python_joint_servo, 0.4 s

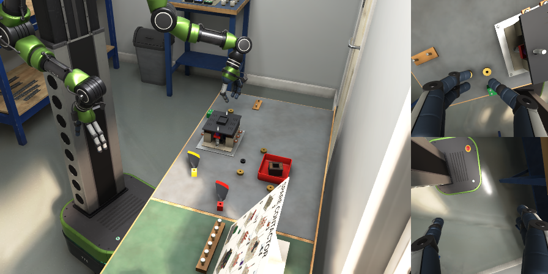R joints -7 -31 106 6 -112 11, 175 -201 888, 4 -1 -100, 100 -5 4, 126, tips 0 -75 146, 12 74 147, -12 74 147. L joints 39 6 71 25 -103 41, 385 417 866, 3 6 -100, -15 -99 -7, 31, tips 0 24 146, 12 -23 147, -12 -23 147. Torso joints 840. Base. Camera 1188 -874 1732, -48 66 -58, 80 60 2
right.servo_j([-0.122, -0.548, 1.848, 0.103, -1.947, 0.183])
right.gripper.move(0.126)
right.move_thumb(0.000, -0.075, 0.146)
right.move_index(0.012, 0.074, 0.147)
right.move_middle(-0.012, 0.074, 0.147)
left.servo_j([0.684, 0.097, 1.233, 0.429, -1.793, 0.719])
left.gripper.move(0.031)
left.move_thumb(0.000, 0.024, 0.146)
left.move_index(0.012, -0.023, 0.147)
left.move_middle(-0.012, -0.023, 0.147)
torso.move(0.840)
base.move(0.000, 0.000, 0.000)

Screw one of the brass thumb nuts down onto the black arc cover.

left.servo_j([0.836, 0.040, 1.209, 0.670, -1.319, 1.360])
left.move_thumb(0.000, 0.025, 0.146)
left.move_index(0.012, -0.024, 0.147)
left.move_middle(-0.012, -0.024, 0.147)
